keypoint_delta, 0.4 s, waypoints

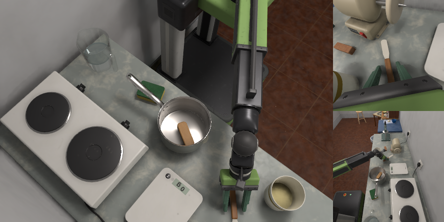R 216 1010 90, 0 81 -59, -100 0 0, 50. Camera 1852, -1 92 39, 100 1 0

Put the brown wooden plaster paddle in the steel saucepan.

R500501495500504506500504506
